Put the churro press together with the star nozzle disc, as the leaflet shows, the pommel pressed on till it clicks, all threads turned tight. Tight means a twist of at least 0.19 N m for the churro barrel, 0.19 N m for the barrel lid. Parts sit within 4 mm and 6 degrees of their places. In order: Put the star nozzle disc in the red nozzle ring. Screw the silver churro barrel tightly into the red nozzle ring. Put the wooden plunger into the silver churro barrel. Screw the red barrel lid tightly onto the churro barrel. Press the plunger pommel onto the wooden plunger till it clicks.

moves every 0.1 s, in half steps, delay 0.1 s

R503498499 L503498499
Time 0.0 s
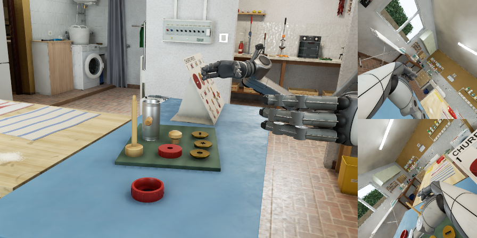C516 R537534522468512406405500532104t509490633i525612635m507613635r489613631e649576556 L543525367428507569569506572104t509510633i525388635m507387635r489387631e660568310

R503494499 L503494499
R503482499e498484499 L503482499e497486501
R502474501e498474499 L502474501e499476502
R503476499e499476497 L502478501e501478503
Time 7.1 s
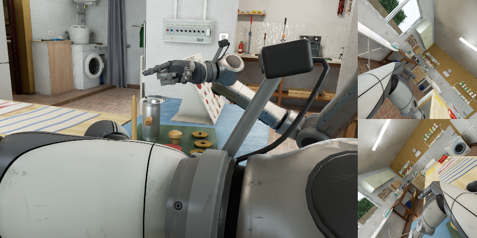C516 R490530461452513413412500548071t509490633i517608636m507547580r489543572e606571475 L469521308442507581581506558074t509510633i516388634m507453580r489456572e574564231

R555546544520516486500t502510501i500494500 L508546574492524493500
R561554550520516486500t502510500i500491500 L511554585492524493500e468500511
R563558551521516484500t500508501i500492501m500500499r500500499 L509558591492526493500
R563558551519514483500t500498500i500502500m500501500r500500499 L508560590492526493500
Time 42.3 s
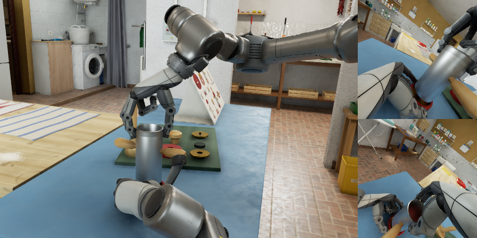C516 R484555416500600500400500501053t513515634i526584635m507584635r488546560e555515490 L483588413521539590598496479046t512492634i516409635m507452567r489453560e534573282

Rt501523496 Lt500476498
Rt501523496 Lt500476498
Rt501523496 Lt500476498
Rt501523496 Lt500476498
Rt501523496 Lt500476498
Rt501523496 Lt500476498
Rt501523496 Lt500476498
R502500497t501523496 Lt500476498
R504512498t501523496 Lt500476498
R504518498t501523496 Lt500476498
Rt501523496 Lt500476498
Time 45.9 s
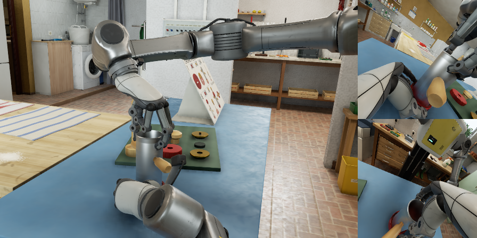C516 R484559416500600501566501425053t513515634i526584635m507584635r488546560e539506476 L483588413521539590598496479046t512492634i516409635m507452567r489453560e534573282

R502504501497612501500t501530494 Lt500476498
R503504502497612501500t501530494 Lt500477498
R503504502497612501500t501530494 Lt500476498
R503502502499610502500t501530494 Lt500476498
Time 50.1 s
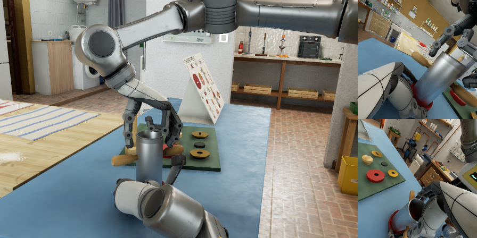C516 R485560416500600499594500535073t511506634i525595636m507595635r489544571e524485454 L483588413521539590598496479046t512492634i516409635m507452567r489453560e534573282

R503496502502394501500 Lt499476498
R502496501502394501500 Lt499476498
R502496501503394502500 Lt499476498
R502496501503396502500 Lt499476498
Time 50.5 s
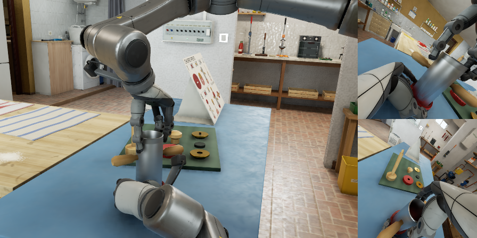C516 R485560416500600499532501595073t511506634i525595636m507595635r489544571e524471450 L483588413521539590598496479046t512492634i516409635m507452567r489453560e534573282

R502496501502396501500 Lt499476498
R503496499500394500500 Lt499476498
R504496500499394502500 Lt499476498
R503496502501396503500 Lt499476498
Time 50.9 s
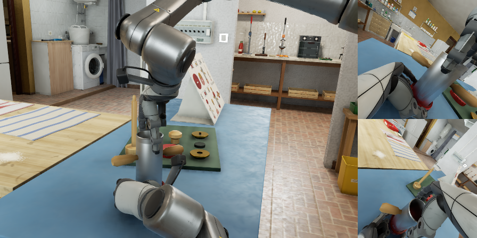C516 R485560416501600500464500593073t511506634i525595636m507595635r489544571e528465454 L483588413521539590598496479046t512492634i516409635m507452567r489453560e534573282

R502496501501396503500 Lt499476498
R503496499499396502500 Lt499476498
R504496500497394501500 Lt499476498
R504498500497394501500 Lt499476498
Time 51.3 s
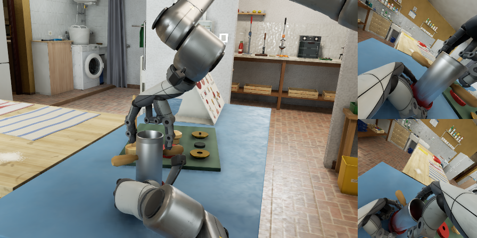C516 R485560416501600501409500540073t511506634i525595636m507595635r489544571e538459467 L483588413521539590598496479046t512492634i516409635m507452567r489453560e534573282

R503498502497400501500e555492556 Lt499476498
R502496501497436501500 Lt499476498
R500494500496476502500 Lt499476498
Lt499476498
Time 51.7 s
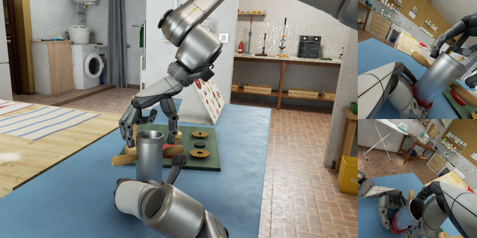C516 R485560416500600501402500482073t511506634i525595636m507595635r489544571e549457479 L483588413521539590598496479046t512492634i516409635m507452567r489453560e534573282

Lt499476498
Rt500502500m500499500 Lt499476498
Rt501505500i500496500m500495500 Lt499476498
Lt499476498
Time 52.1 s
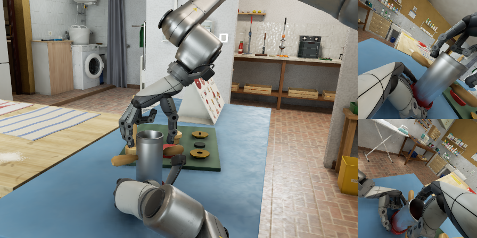C516 R485560416500600500402500483070t512508634i525594636m507594635r489544571e549457479 L483588413521539590598496479046t512492634i516409635m507452567r489453560e534573282

Rt501505500m500495500 Lt499476498
Rt501505500i500496500m500495500 Lt498476498
Ri500496500m500495500 Lt498476498
Rt501504500i500496500m500495500 Lt498476498
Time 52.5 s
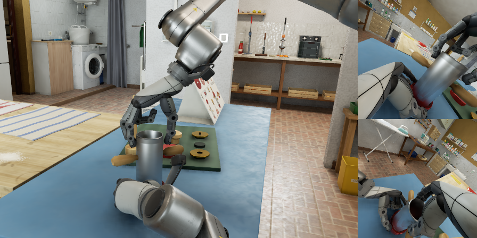C516 R485560416500600500402500483059t513514634i525589636m507588635r489544571e549457479 L483588413521539590598496479046t512492634i516409635m507452567r489453560e534573282

Rt501504500i500495500m500501500 Lt498476498
Ri500501500m500501500 Lt498476497
R504500498t500508500i500496500m500495499r500500499 Lt498476497
R503502499t501519498i499490499m500489498r500500497 Lt498476498
R501504498t502528494i499484497m500484496 Lt498476498
Rt502527494i499485498r500500497 Lt498476498
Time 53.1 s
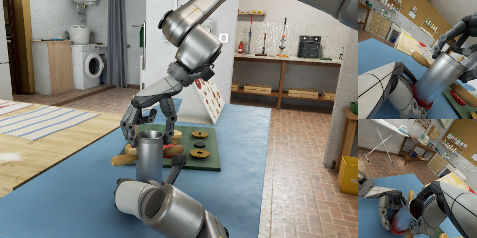C516 R485560416500600500402500483053t513517634i525587635m507586635r489544569e549458479 L483588413521539590598496479046t512492634i516409635m507452567r489453560e534573282

Rt502529493i499484497m499484496r500500497 Lt498476498
R504504498t502529494i499484498m499485497r500500497 Lt498476498
Rt502529494r500500497 Lt498476498
Rt502529494r500501497 Lt498476498
Rt502529493r500501497 Lt498476498
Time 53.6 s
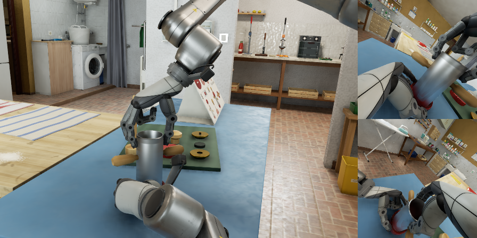C516 R485560416500600500402500483053t513517634i526586635m506586635r489544565e549458479 L483588413521539590598496479046t512492634i516409635m507452567r489453560e534573282

R503506499500504500500t502529494r500501497 Lt498476498
R504506498500540500500t502529494 Lt498476498i502522498
R504504498501580498500t502529494m500485497r500501498 Lt498476498
R502504497500602500500t502529494 Lt498476498
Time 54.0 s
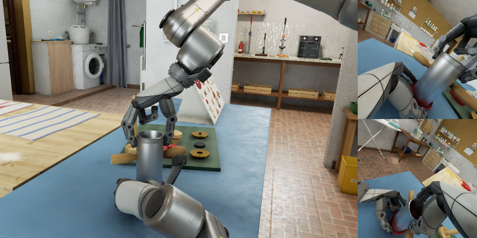C516 R485560416500600499401501512053t513517634i526586635m507586635r489545561e545460477 L483588413521539590598496479046t512492634i516409636m507452567r489453560e534573282

R500504496502606501500t502529494r500502499 Lt498476497
R502504497503606499500t502529493i498485498 Lt498476497
R501504498503606499500t502529493 Lt498476497
R501504498503606499500t502530493 Lt498477497
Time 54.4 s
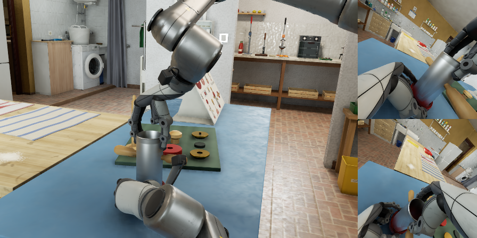C516 R485560416500600499439501579053t513517634i526586635m507585635r489547560e533465463 L483588413521539590598496479046t512492634i517409636m507452567r489453560e534573282

R501504498503606499500t502530493 Lt498477498
R501504498501606498500t502530494 Lt498477498i502523497
R502504501501608498500t502530493 Lt498477498
R502504501500608500500t502530493 Lt498477498
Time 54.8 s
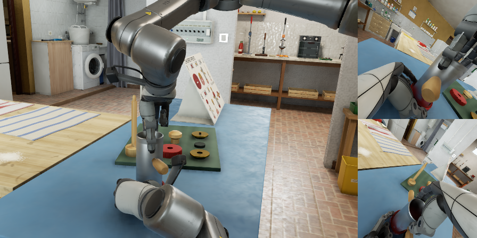C516 R485560416500600499503501600053t513517634i526586635m507585635r489547560e527471455 L483588413521539590598496479046t512492634i517409636m507452567r489453560e534573282

R502504501500606500500t502530493 Lt498476498
R502504501500606500500t502530493 Lt498476498
R502504501500606500500t502530493 Lt499476498
R503506502500606500500t502530493 Lt499476498
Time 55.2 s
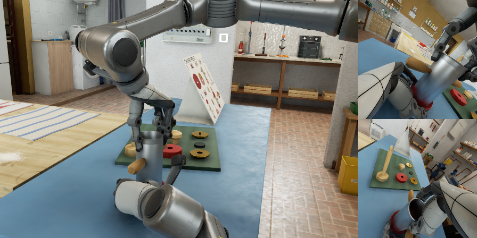C516 R485560416500600500580500560053t513517634i526586635m507585635r489547560e523484452 L483588413521539590598496479046t512492634i517409636m507452567r489453560e534573282

R503506502500606500500t502530493 Lt499476498
R502506504500606500500t502530493 Lt499476498
R502504504498606499500t502530493m500486497 Lt499476498
R503504502498606499500t502530493 Lt499476498
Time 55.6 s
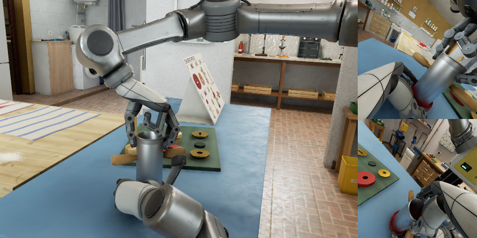C516 R484561416500600500599500486053t513516634i526585635m507585635r489547560e527492460 L483588413521539590598496479046t512492634i517409636m507452567r489453560e534573282

R505506503500606500500t502530493 Lt499476498
R505506503499606502500t502530493 Lt499476498
R504506505497608501500t502530493 Lt499476498
R504504505497608501500t502530493 Lt499476498
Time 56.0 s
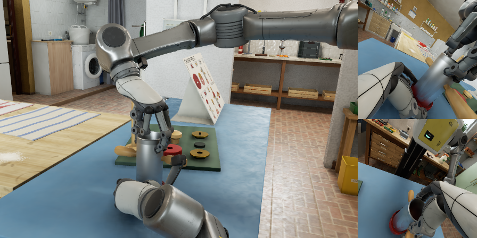C516 R484561416500600501560501420053t513516634i526585635m507585635r489547560e537496476 L483588413521539590598496479046t512492634i517409636m507452567r489453560e534573282

R505504503497606501500t502530493 Lt499476498
R504506500497606501500t502530493 Lt499476498
R504504500499608502500t502530493 Lt499476498
R506504501499608502500t502530493 Lt499476498
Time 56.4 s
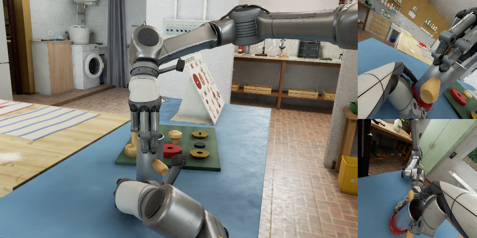C516 R484561416500600501485501401053t513516634i526585635m507585635r489547560e552492490 L483588413521539590598496479046t512492634i517410636m507452567r489453560e534573282

R504504500499602502500t502530493 Lt499476498
R505502499497566501500t502530493 Lt499476498
Rt502530494 Lt499476498
R503502499500504500500t502530494 Lt499476498
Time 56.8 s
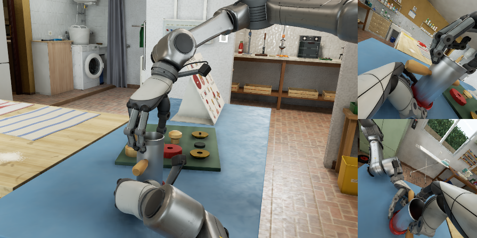C516 R485561416500600500440500420053t513517634i526585635m507585635r489547560e557482493 L483588413521539590598496479046t512492634i517410636m507452567r489453560e533573282

Rt502530494 Lt499476498i501521498
Rt502530493 Lt500476498
R502498497t502524496i498488499m499489498 Lt500476498
Rt501509499i499496500m500496499 Lt500475498
Rt500499500i501500500m501500500 Lt500475498
Ri500501500m501501500 Lt500476498
Ri500501500 Lt500476498
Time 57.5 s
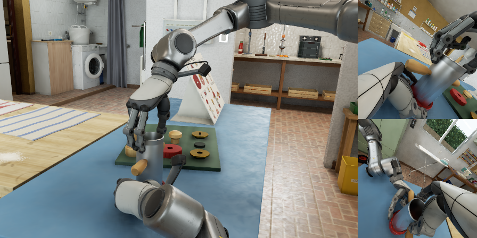C516 R485561416500600500440500420056t513515634i526587636m508586635r489547560e557481493 L483588413521539590598496479046t512493634i517410636m507452567r489453560e534573282

R503498499t500500499m500501500 Lt500476498
Rt500498500i500502500m500502500 Lt500475498
Rt499493500i500506500m499506500r500499503 Lt500475498
Rt499491500i500510499m499510499r500499505 Lt500476498
Rt499494500i500507500m499507500r500499506 Lt500476498
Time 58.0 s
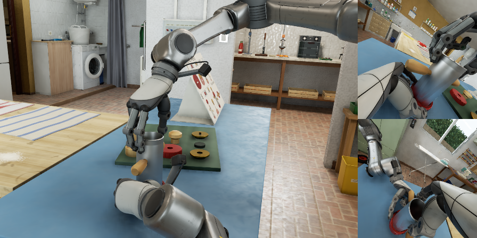C516 R485561417500600500440500420068t512509634i526593636m507593635r489546563e557481493 L483588413521539590598496479046t512492634i517409636m507452567r489453560e534573282

Ri500502500m500502500r500499506 Lt500476498
Rr500498505 Lt500476498
R502498497500496500500r500498504 Lt500476498
R504500498500460500500t500501500e493554500 Lt500476498
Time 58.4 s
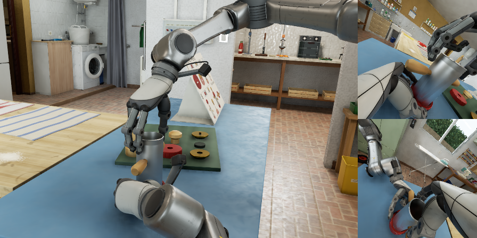C516 R485561417500600500441500419073t511506634i526596636m507595635r489544570e557481493 L483588413521539590598496479046t512492634i517409636m507452567r489453560e534573282

R504502498500420500500 Lt500476498
R503504499500400500500r500500501 Lt500476498i502522497
R501500498500394500500 Lt500476498
R502498497500394500500 Lt500476498
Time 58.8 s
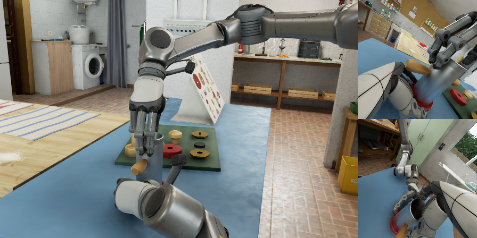C516 R485561417499600500504500400073t511507634i526595636m507595635r489544571e550495488 L483588413521539590598496479046t512492634i517409636m507452567r489453560e534573282

R501496494501394498500 Lt500476498
R503496495503394499500 Lt500476498
R502498497503394499500 Lt500476498
R502496497503394499500 Lt500476498
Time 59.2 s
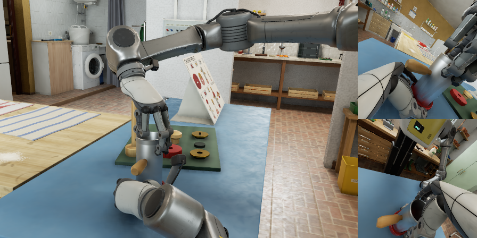C516 R485561417499600498574500433073t511507634i526595636m507595635r489544571e535498473 L483588413521539590598496479046t512492634i517409636m507452567r489453560e534573282

R502496497503394499500 Lt500476498
R502496497504394500500e450466420 Lt500476498
R502496497504394500500e458438422 Lt500476498
R504496498504396500500e465426426 Lt500476498
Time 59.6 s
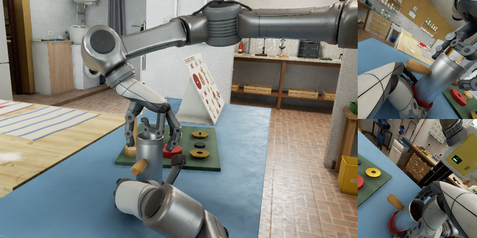C516 R485561416499600498600500496073t511507634i526595636m507595635r489544571e528494462 L483588413521539590598496479046t512492634i517409636m507452567r489453560e534573282

R503494499504394500500e476424435 Lt501476498
R503494499504394500500e487434451 Lt501476498
R503496502503394502500 Lt501476498
R503496502502394501500 Lt501476498
